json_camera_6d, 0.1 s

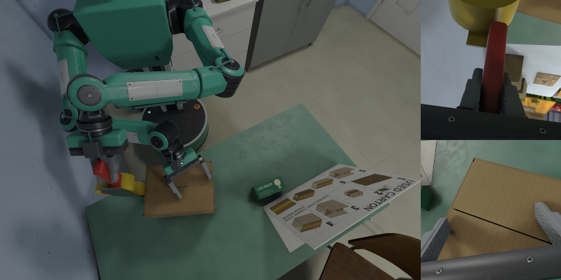R -58 155 661, 39 82 41, -84 50 -20, 110. L -257 93 475, -2 92 39, 99 -3 11, 22. Base. Camera 1658, -3 -41 -91
{"right": {"position": [-0.058, 0.155, 0.661], "rotation": [0.376, 0.267, -0.887, -0.839, 0.505, -0.203], "gripper": 0.110}, "left": {"position": [-0.257, 0.093, 0.475], "rotation": [-0.113, -0.394, 0.912, 0.993, -0.028, 0.111], "gripper": 0.022}, "base": [0.000, 0.000, 0.000]}

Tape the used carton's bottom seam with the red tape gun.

{"right": {"position": [-0.059, 0.161, 0.669], "rotation": [0.380, 0.283, -0.881, -0.844, 0.497, -0.204], "gripper": 0.110}, "left": {"position": [-0.234, 0.085, 0.459], "rotation": [-0.146, -0.391, 0.909, 0.988, -0.020, 0.150], "gripper": 0.000}, "base": [0.000, 0.000, 0.000]}
